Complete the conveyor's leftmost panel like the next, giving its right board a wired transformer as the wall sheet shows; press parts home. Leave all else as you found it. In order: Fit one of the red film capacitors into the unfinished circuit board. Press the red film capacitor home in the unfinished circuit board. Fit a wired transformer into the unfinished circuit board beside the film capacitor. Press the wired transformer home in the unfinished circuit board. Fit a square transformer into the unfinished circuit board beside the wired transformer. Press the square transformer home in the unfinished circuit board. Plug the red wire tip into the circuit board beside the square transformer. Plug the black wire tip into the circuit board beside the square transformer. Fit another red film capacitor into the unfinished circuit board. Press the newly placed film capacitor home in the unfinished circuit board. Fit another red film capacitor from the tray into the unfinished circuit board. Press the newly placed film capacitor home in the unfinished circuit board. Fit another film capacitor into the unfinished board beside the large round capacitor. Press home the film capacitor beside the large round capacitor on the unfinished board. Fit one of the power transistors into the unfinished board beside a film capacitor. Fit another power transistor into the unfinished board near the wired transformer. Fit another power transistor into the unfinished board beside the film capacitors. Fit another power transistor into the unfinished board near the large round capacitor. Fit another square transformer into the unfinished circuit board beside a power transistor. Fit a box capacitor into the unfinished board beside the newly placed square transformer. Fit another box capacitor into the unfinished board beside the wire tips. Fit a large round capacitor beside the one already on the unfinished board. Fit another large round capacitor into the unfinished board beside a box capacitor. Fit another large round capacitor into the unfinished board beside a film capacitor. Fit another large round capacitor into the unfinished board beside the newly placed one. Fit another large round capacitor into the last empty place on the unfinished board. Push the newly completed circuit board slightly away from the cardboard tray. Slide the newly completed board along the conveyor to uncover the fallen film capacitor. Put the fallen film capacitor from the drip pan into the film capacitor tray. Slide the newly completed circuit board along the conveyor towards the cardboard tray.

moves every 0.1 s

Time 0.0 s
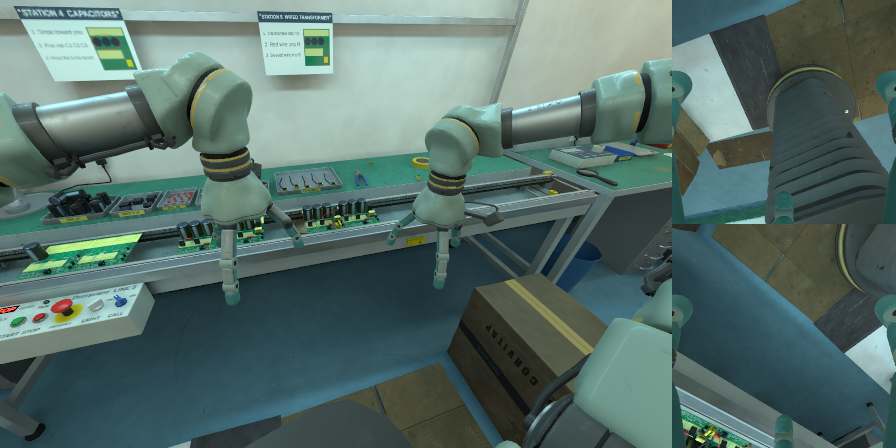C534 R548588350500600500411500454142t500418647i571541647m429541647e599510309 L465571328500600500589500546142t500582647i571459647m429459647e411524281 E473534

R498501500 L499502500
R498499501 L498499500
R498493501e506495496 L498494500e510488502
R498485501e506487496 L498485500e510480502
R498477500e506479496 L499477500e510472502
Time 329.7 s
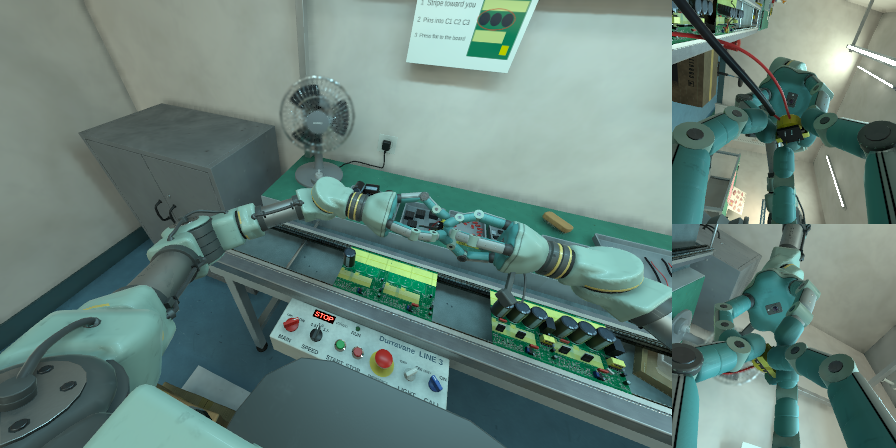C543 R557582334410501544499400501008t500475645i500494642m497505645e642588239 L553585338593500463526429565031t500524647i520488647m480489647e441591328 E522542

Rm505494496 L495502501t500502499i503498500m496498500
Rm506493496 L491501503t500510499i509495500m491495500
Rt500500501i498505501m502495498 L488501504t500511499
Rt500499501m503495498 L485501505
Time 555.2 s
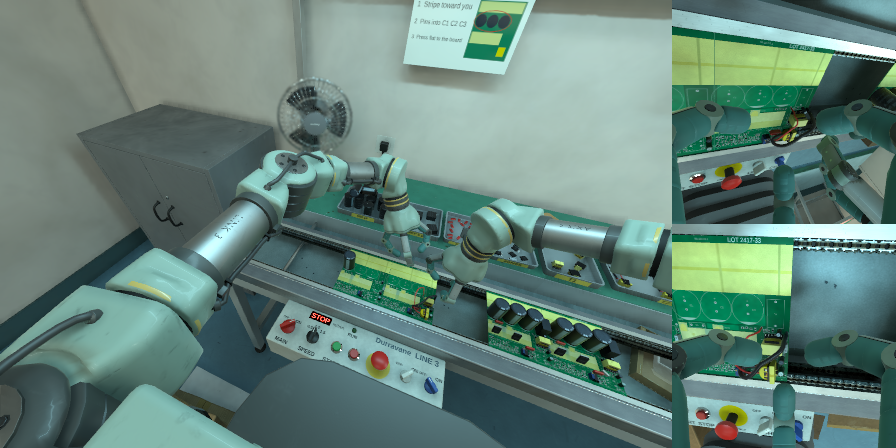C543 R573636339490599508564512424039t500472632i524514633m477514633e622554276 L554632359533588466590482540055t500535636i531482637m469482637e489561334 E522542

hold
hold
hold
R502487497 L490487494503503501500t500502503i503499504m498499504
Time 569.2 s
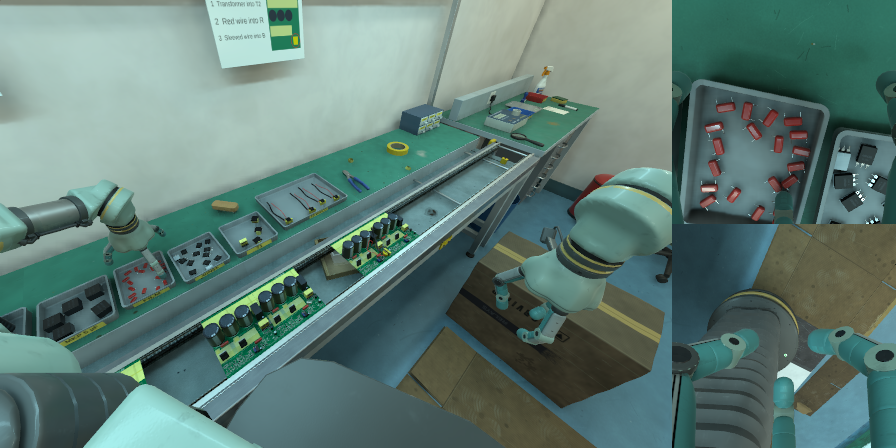C542 R585602303500600501565501424044t500469646i526515646m474515647e639527252 L368643366478596517514486598142t500582647i571459646m429459646e380558290 E522542

L505505496
hold
L503501495
L501501495
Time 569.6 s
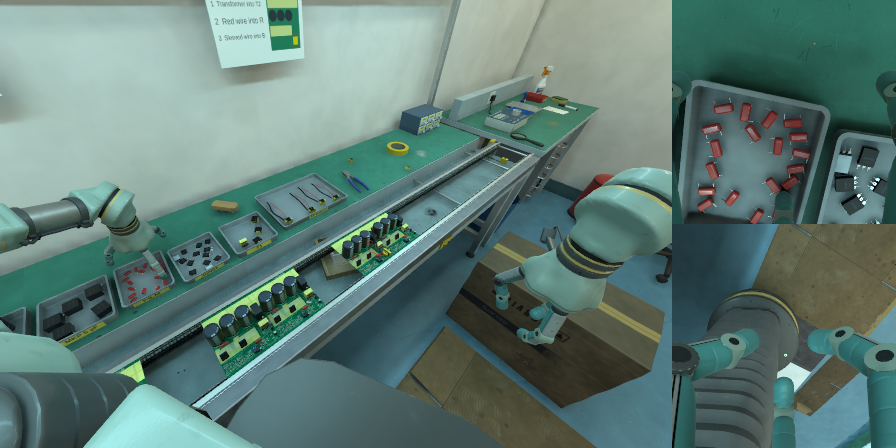C542 R585602303500600501565501424044t500469646i526515646m474515647e639527252 L367644366478596517514486598142t500582647i571459646m429459646e380558290 E522542

L500500495
L500500495
L499500495
L497500495
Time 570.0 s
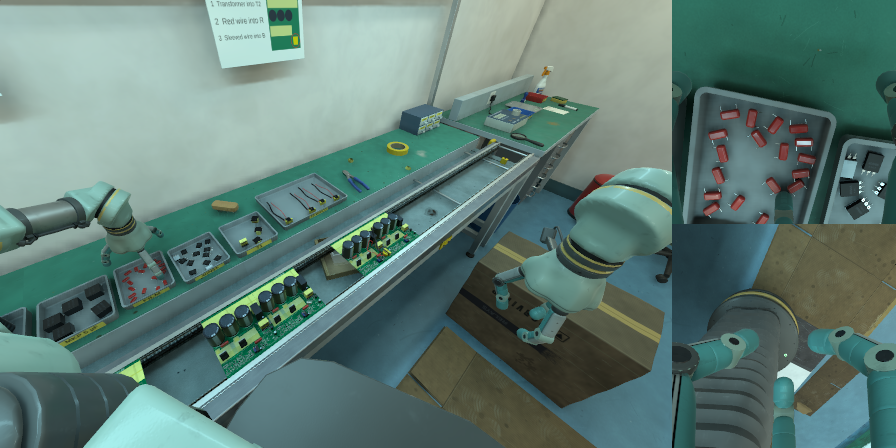C542 R585602303500600501565501424044t500469646i526515646m474515647e639527252 L365644366478596517514486598142t500582647i571459646m429459646e380559290 E522542

L496500495
L496500495
L499500495
hold
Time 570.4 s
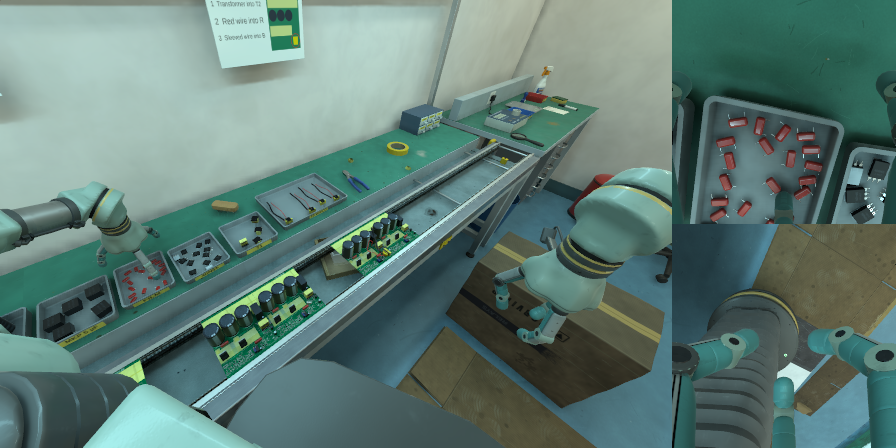C542 R585602303500600501565501424044t500469646i526515646m474515647e639527252 L363644366479596517514486598142t500582647i571459646m429459646e380559289 E522542

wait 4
L502500496
L501500496
hold
hold
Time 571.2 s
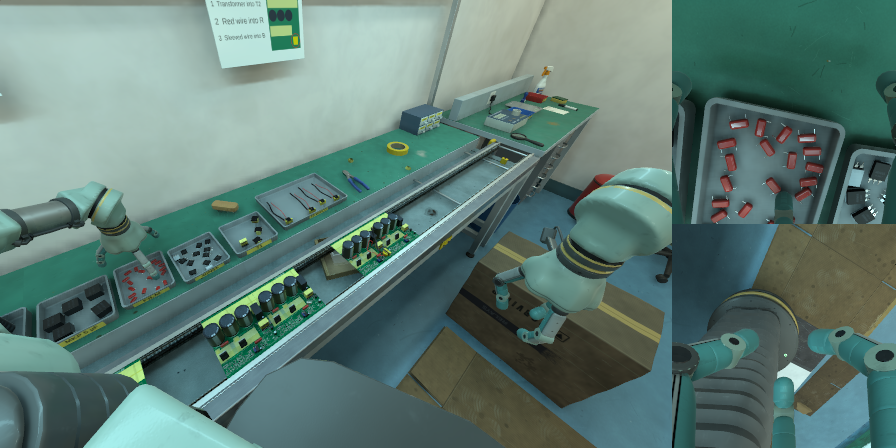C542 R585602303500600501565501424044t500469646i526515646m474515647e639527252 L362645366479596517513486598142t500582647i571459646m429459646e380559289 E522542

hold
L502498495
L503497495
L503496495
L504497495
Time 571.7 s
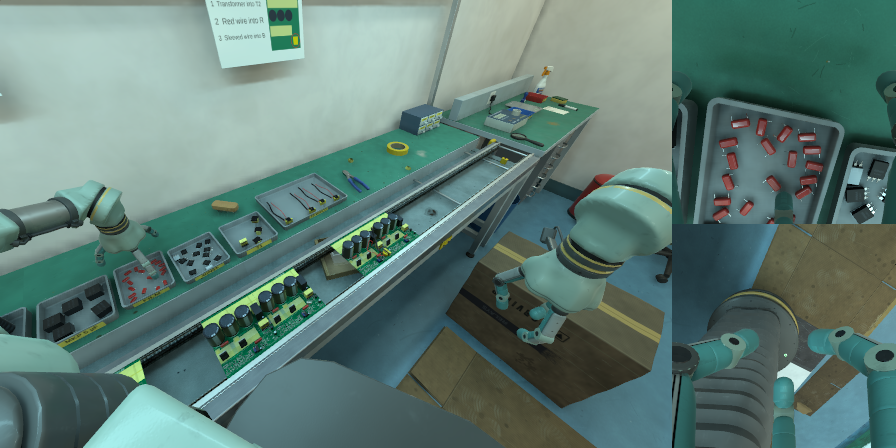C542 R585602303500600501565501424044t500469646i526515646m474515647e639527252 L362643366479596517514486598142t500582647i571459646m429459646e380559289 E522542

L504497496
L504498496
L504497496
hold
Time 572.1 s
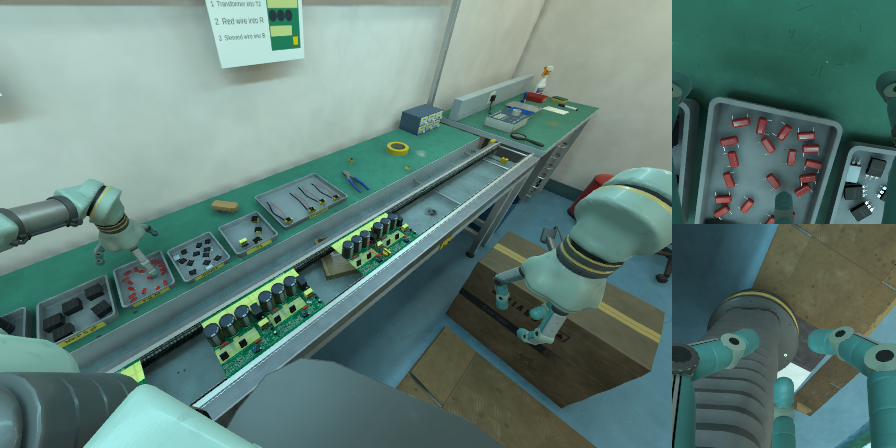C542 R585602303500600501565501424044t500469646i526515646m474515647e639527252 L362642366478596517514486598142t500582647i571459646m429459646e379559289 E522542

L504497495
L504497495t500496500i495503501m504503501
L504496496t500488500i489507501m511507501
L504496496t500488500i489507500m511506500
